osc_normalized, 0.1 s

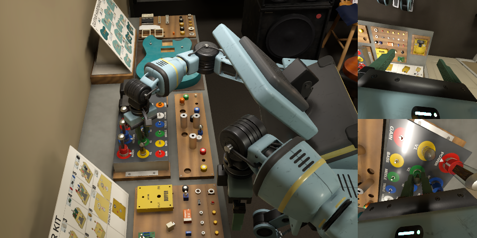R 605 -188 91, 1 0 -100, 77 64 0, 19. L 315 296 360, 0 0 -100, 0 100 0, 110. Base. Camera 404 811 1081, 5 -74 -67, -100 -5 -2

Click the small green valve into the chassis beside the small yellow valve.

[0.000, 0.000, 0.000, 0.000, 0.000, 0.000, 0.45, 0.000, 0.000, 0.000, 0.000, 0.000, 0.000, -1.00, 0.000, 0.000, 0.000]
